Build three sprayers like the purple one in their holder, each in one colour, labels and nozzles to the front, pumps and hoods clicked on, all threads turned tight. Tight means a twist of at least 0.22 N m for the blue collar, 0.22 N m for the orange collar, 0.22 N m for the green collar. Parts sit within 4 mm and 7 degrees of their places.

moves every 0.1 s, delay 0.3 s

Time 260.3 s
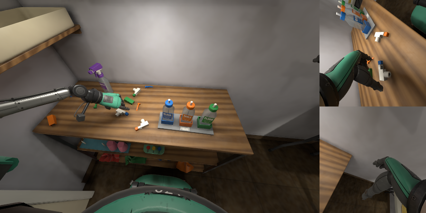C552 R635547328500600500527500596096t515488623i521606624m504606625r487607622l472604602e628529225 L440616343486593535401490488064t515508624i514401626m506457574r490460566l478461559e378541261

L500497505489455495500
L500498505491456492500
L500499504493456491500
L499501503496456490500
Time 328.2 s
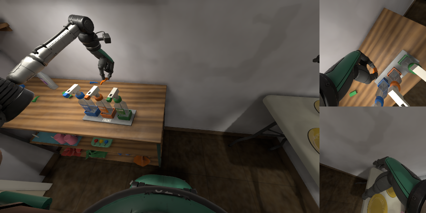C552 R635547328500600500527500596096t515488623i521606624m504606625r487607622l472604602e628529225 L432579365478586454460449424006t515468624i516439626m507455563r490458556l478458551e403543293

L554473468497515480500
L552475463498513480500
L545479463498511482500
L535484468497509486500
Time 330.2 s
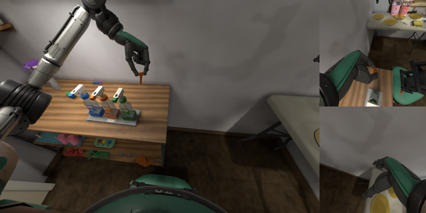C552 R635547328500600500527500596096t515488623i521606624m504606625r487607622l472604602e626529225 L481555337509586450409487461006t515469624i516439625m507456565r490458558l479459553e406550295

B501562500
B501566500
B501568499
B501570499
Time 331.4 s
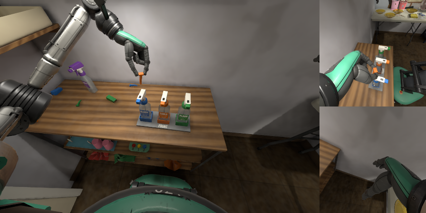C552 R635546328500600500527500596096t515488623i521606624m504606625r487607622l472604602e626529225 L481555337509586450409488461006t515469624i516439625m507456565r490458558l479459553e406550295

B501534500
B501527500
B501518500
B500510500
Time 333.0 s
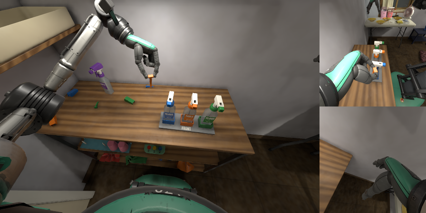C552 R635547328500600500527500596096t515488623i521606624m504606625r487607622l472604602e628529225 L497556332515583446402507483006t515468624i515438626m507456565r490458558l479459553e421557298

L542507493490517487500t501492498i501509497m500499499r500500499l500500499e545490507
L528515498492511492500t501490497i501510497e531488505
L518521500495507495500t501489497i502511497m500499498r499499498l500499499e523492502
L508516500498504498500t501488496i502512496l500499499e513497501
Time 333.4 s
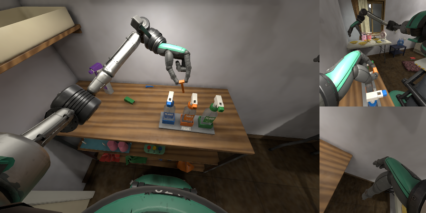C552 R635547328500600500527500596096t515488623i521606624m504606625r487607622l472604602e628529225 L522556325518571432408536513006t515469624i516439626m507456565r490458558l479459553e444558302

Lt501487496i502513496e504499500
L500500500500500500500t501489497i502511497
L499499500t500494498i501507498
Lt500495499i501506498m500500501
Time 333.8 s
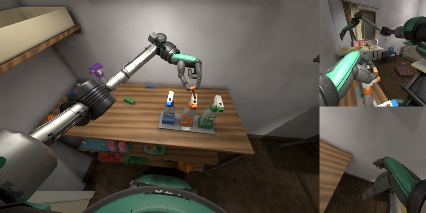C552 R635547328500600500527500596096t515488623i521606624m504606625r487607622l472604602e628529225 L528562324515565425412543519006t515468624i516439626m507455563r490457557l478458552e451556302

L500504500500500499500r500501501l501501501
L501508500499500498500m500501502
L501508500499500498500r500501502
L500505500
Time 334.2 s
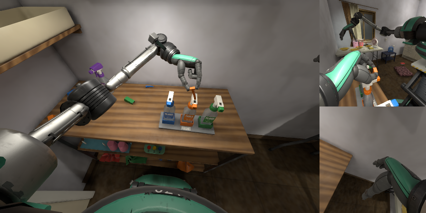C552 R635547328500600500527500596096t515488623i521606624m504606625r487607622l472604602e628529225 L528562324515565425412543519007t515469624i516439626m507455564r490457556l478458551e451556302

L500503500
hold
L498501500
L497501500501500501500
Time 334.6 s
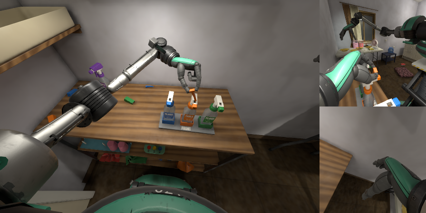C552 R635547328500600500527500596096t515488623i521606624m504606625r487607622l472604602e628529225 L529565324517564425413545519006t515469625i516439625m507456565r490458558l479459552e451557302

L501500500502499507500
L507498498503500514500
L510497497504500517500
L511498497504500518500
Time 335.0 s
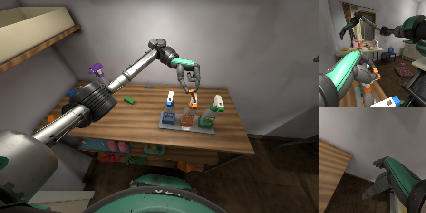C552 R635547328500600500527500596096t515488623i521606624m504606625r487607622l472604602e628529225 L528566325516565425412544519006t515469625i516439625m507456565r490458558l479459553e451557302

L512499498504500520500
L513501497505500521500
L509506497504500515500
L504511497t501493498i500505499l500500501
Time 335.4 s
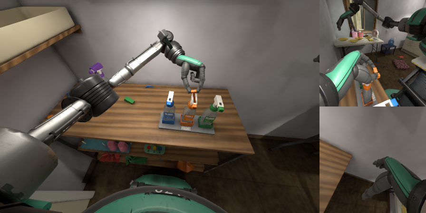C552 R635547328500600500527500596096t515488623i521606624m504606625r487607622l472604602e628529225 L531565324500570429404520520006t515469625i516439625m507456565r490458558l479459553e457550304

L500515498
L499516498
L499516499t501495499i501507498
L500514499
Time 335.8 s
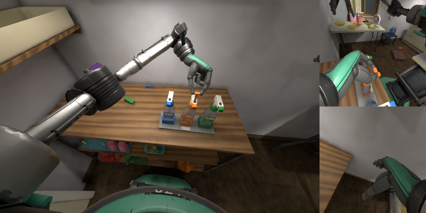C552 R635547328500600500527500596096t515488623i521606624m504606625r487607622l472604602e628529225 L534568323487571431402502521006t515469624i515439626m507456565r490458559l478459553e460548304

L500512500e499502500
L500509500
L499505500
L500502500
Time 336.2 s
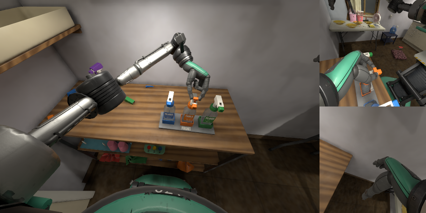C552 R635547328500600500527500596096t515488623i521606624m504606625r487607622l472604602e628529225 L534575322488571431402503521006t515469624i515439626m507456565r490458559l478459553e460550303

hold
hold
hold
Lt500495499i501504499
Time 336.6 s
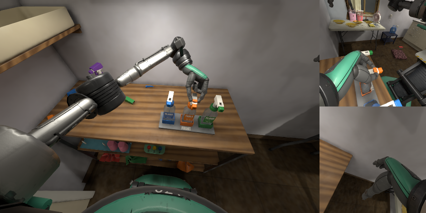C552 R635546328500600500527500596096t515488623i521606624m504606625r487607622l472604602e628529225 L534577322488572431402503521006t516469624i515439626m507456565r490458559l478459553e460550303

Lt500498500i500501500
Lt500501500i500499500
Lt500502500
Lt500502500i500498500
Lt500503500i499498500
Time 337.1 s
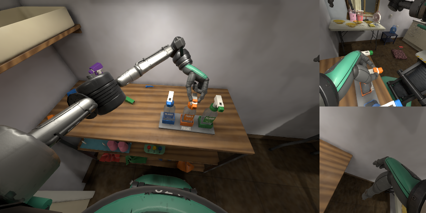C552 R635546328500600500527500596096t515488623i521606624m504606625r487607622l472604602e628529225 L534577322488572431402503521007t515469625i516438626m507456565r490458559l478459553e460550303

Lt500505500i499493500m500500501r500500501l500500501
Lm500502503r500500502l501502503
Lm500502504l501501504
Lm500502504r500500502l501501504
